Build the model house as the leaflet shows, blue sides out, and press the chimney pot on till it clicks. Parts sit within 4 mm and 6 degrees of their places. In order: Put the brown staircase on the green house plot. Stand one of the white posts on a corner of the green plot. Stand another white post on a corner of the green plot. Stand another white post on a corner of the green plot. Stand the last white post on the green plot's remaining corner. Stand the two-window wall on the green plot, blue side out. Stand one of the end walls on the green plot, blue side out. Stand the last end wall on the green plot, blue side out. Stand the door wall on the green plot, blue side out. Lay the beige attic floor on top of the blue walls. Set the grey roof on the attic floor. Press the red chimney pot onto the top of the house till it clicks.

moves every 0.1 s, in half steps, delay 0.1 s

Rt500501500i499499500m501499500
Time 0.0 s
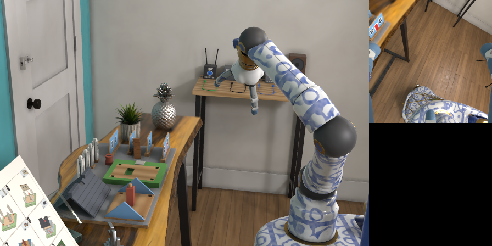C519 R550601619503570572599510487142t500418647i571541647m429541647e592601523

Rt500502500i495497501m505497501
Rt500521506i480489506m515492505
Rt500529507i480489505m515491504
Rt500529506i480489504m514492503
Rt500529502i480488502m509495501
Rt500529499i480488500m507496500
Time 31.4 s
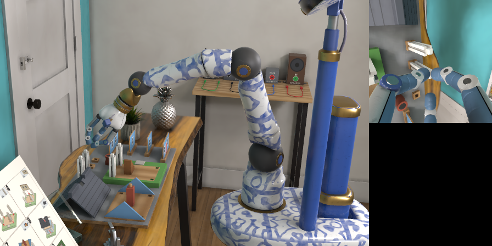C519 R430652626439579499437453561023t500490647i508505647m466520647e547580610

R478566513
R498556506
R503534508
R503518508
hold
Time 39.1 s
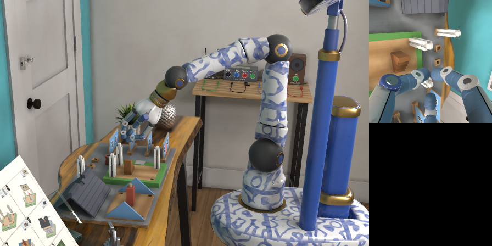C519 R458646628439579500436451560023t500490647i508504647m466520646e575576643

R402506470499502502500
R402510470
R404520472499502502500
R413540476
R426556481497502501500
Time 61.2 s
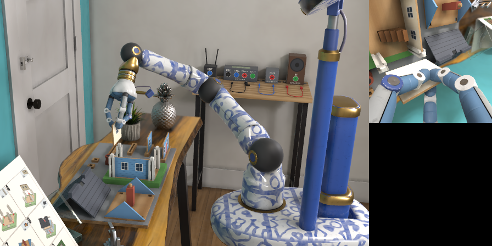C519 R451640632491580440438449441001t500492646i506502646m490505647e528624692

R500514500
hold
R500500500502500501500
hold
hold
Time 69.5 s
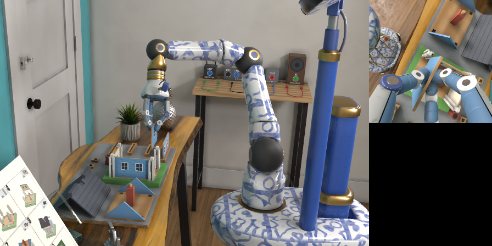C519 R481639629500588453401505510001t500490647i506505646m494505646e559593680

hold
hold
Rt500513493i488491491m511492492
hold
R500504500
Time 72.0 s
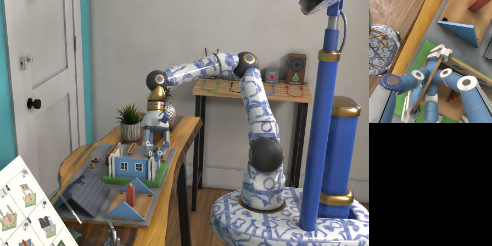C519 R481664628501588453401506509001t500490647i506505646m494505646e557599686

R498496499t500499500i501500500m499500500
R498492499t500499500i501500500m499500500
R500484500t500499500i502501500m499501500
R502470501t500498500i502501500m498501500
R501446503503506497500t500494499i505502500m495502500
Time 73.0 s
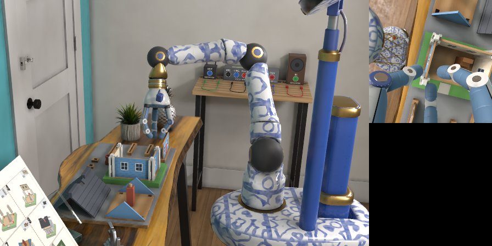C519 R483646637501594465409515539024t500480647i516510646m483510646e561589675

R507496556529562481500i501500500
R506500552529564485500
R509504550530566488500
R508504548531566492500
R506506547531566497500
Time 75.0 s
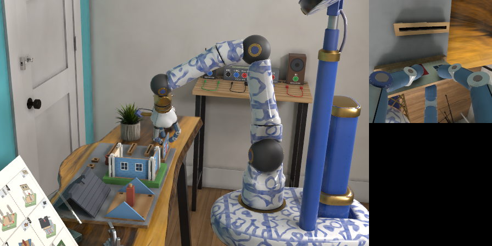C519 R488668679505592539559466573024t500480647i517510646m483510647e559577647

R500500500t500504500i498499500m503498500
Rt500506500i496497500m504497500
Rt500506500m505497500
Rt500506499i496497500m505497499
Rt500506500i496498500m505497500
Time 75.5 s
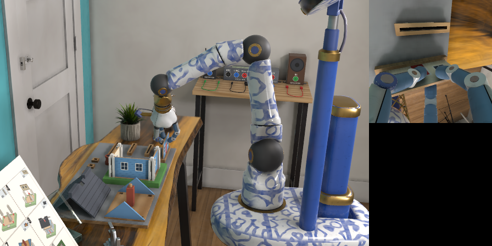C519 R488668679505592539559466573015t500486647i514508646m487508647e559577647

Rt500505500i496498500m505497500
Rt500501500i496498500m502498500
Rt500499499i496497500m500500499
Ri495497500
Ri495497500
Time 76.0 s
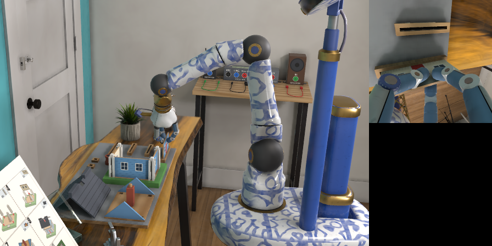C519 R488668679505592539559466573007t500489647i509505647m489507647e559577647

Ri495498499
Rt500504499i495498497m506496497
Rt500508497i490495493m512493494
Rt500510495i487494491m515491491
R500498500
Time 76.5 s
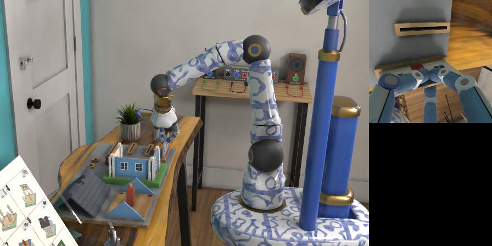C519 R488668678505592539559466573002t500491646i506502646m490506646e559577647

R500486500
R501468498500496500500
R499440491500480500500e522486425
R494418483500462500500e522486367
R483416466501442498500e517496346
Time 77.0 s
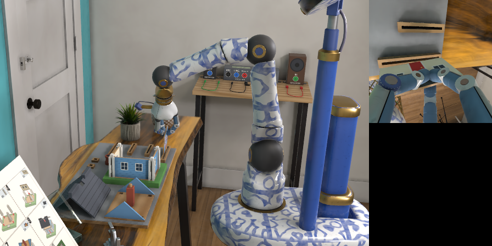C519 R488658677501592539551466579001t500492645i506502646m490505646e562576639

R473426453500428500500e522506380
R470438450500422500500e528506431
R467450445500420500500e532504467
R465462440500422500500e523502483
R464470437500422500500e513502488
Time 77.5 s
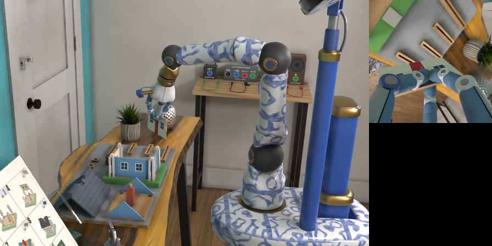C519 R479641663474592530489467594001t500492645i506502646m490505646e569576612

R462478432500422500500e506500502
R457484426498424499500e498496516
R458500431499434497500e489496524
R464516443500450500500e487496529
R479524464500470500500
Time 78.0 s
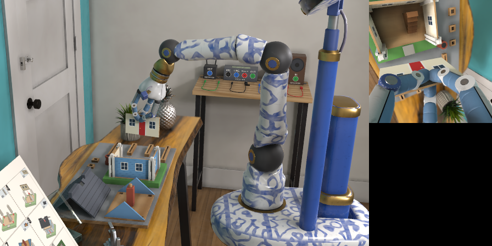C519 R467637644461592507433467567001t500492645i506502646m490505646e570576613

R493526485498486499500
R499516497
hold
hold
hold
R499504502502500501500
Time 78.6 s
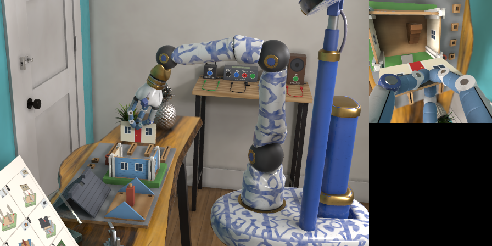C519 R466641640461592503427467560001t500492645i506502646m490505646e568575617

R499508502506500500500
R500508500
R500508500503500499500
R499510502503500499500
R499512502
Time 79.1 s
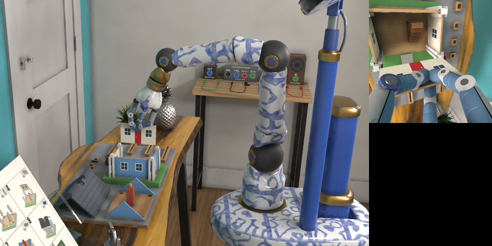C519 R466643641461592506427465559001t500492645i506502646m490505646e568575616

R500512500
R501512498
R500512500
R500514500
R500524500
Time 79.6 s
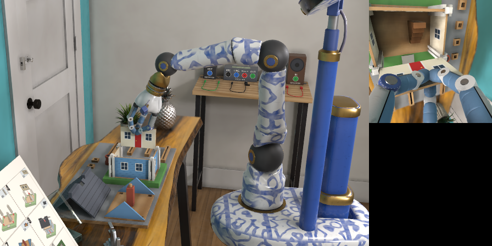C519 R466646641461592507427465559001t500492645i506502646m490505646e568575617

R500534500
R500540500
R500544500
R500542500e491498529
R500540500
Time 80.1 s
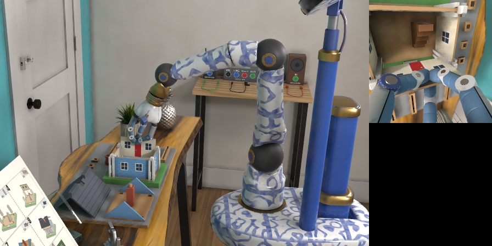C519 R466656641461592507427465559001t500492645i506502646m490505646e566575620

R500532500
R500522500
R500512500
hold
hold
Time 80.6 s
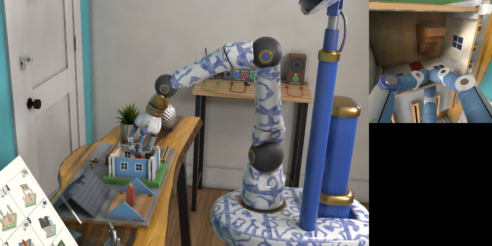C519 R465664641461592507427465559001t500492645i506502646m490505646e564575626

R500498500i489495492
Rt500503498i494498495m509496495
R499496502t500495500i504504499m500501498
R499492502t500489501i511507501m494504500
R500482500t500489502i511508502m493505501
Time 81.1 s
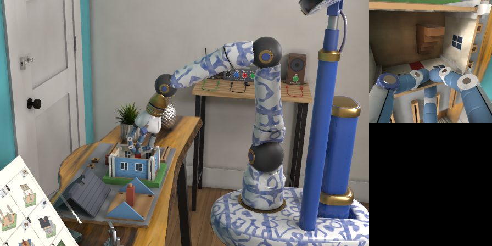C519 R465663641461592507427465559005t500489645i508503645m489506646e564575625

R501468498t500491501i510507502m493504501
R501442496501494498500t500497501i504503501m496502501
R501422487500486496500m499501500
R504430455497468490500t500501500
R508452422494448487500
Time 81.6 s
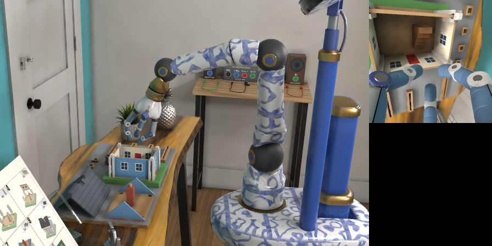C519 R466649638463593503422467553025t500479647i518510647m482510646e567575619

R510474405490434486500
R508492405487428489500
R507502408486424492500
R508508411484424498500
R510514412480424503500e464506557
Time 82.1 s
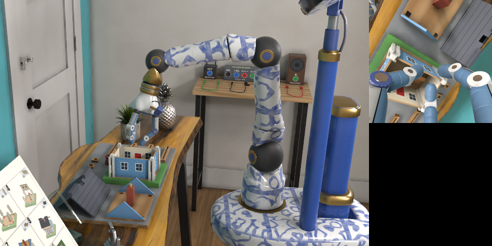C519 R469644613479594475403477496025t500480647i518510647m483510646e564575626

R508518411476426508500e457510558
R509528409474428512500e448514564
R509536409474434514500e442522568
R508544422477446515500e441526561
R507546443482462513500e449526549
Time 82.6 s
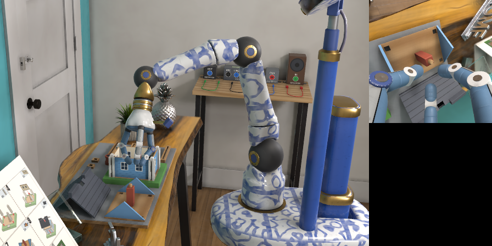C519 R471651587496584446427461444025t500480647i518510647m483511646e551578643

R504540467486478508500e463520535
R503530486492488505500
R501516496
hold
R500500500500500500500
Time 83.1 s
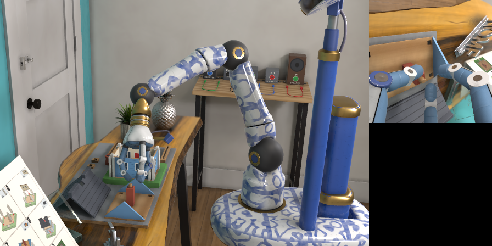C519 R472659581500579439438452438025t500480647i518510647m483511646e543583651

hold
Rt500504501i497498500m497501499
hold
Rt500504501m497502500
Rt500505500i497498500m495502500
Rt500506499i497498500m495503500
Ri497498500m495503500
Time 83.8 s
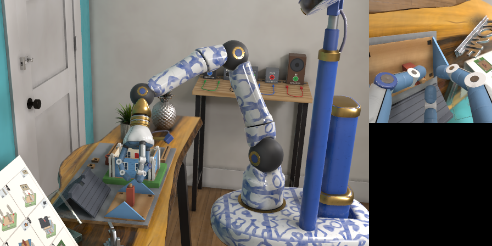C519 R472659581500579439438452438021t500485648i515508647m479512646e543583651

Rt500503499i497498500m495503501
Ri497498500m494503501
Ri496498500m494503501
Ri497499500m495503500
Rm495503500
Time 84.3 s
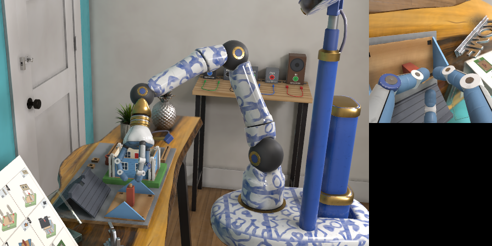C519 R472659581500579439438452438021t500490646i510506647m471516647e543583651

Rm495503500
Rm496503500
R500502500m497502500
R500510500
R500522500
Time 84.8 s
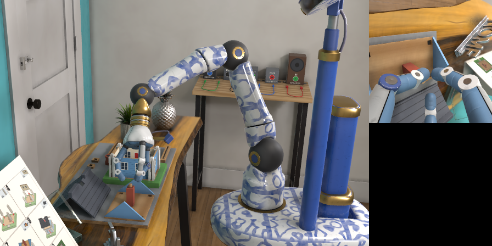C519 R472659581500579439438452438024t500490646i508505647m465520647e542583651

R500538500
R499548502
R495542502
R493526502
R496512500
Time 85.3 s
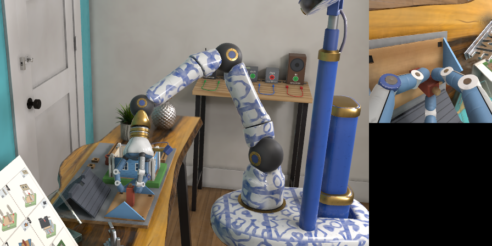C519 R472669581501579439438452437025t500490646i508505647m465521647e537586655

hold
hold
hold
Rm503498501
Rm504498501
Rm507496499
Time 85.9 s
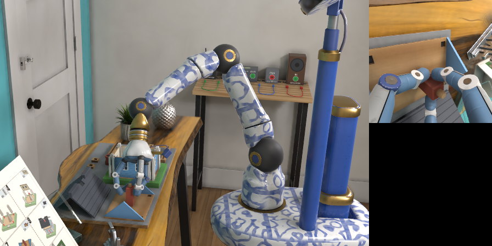C519 R471671581500579439438452438024t500490646i508505647m466520647e536587655

Rm507496498
Rm507496498
Rm507496498
Rm507496498
Rm507496498
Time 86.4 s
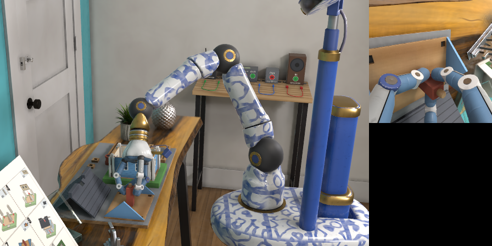C519 R471671581500579439438452438017t500490646i509505647m474515645e536587655

Rm507496497
Ri499500499
Rt500501501i499501499
Ri498502499
R500496500t500503500m506497498
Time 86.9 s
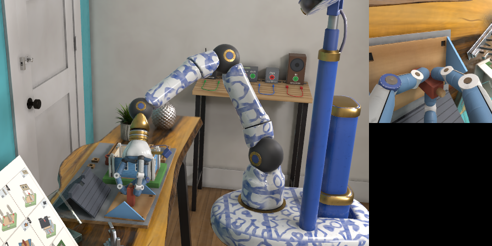C519 R471671581500579439438452437016t500489647i509504647m476513644e536587655

R500484500i496503499
R499466502500506500500e523484483
R499438508500522500500e560464465
R503416516500538500500e591452445
R502422524500544500500e598456428
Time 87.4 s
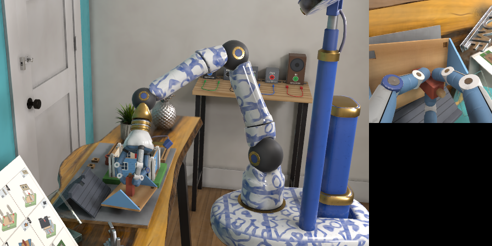C519 R471660583493579439431452445016t500491648i509506647m476514645e543583651

R501440532500544500500e593464394
R500452534498544499500e584480341
R498452544500554500500e572504305
R495446558500566500500e559528321
R495448575499574502500e545538363
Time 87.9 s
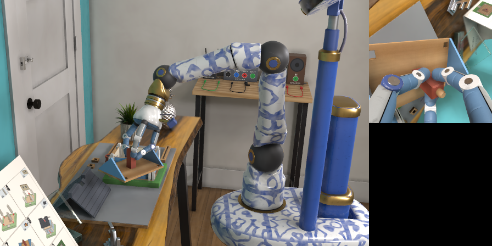C519 R470644593466579450414452483016t500491648i509506647m476514645e568576614

R493458585499576502500e529538400
R493470592500578500500e511536421
R492484600500576500500
R491504593500564500500
R493526574501548498500
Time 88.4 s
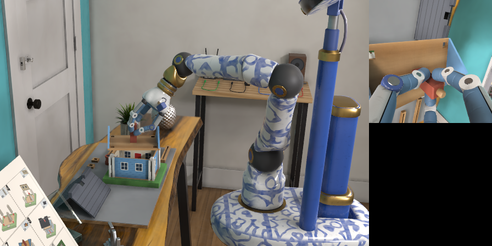C519 R467636618441579483424452543016t500491648i509506647m476514645e573586586

R497536548503532499500
R500532522502518501500
R502520505
R500508500500502500500
hold
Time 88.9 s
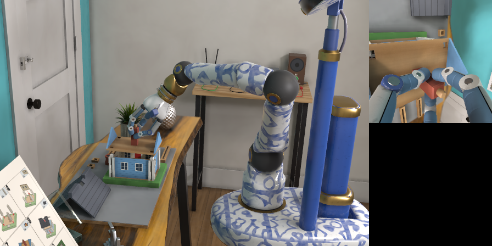C519 R466643627439579496434452558016t500491648i509506647m476514645e570589581

hold
hold
R501502503501500498500
R501508503501500496500
R499510502501500496500
R500510500501498496500
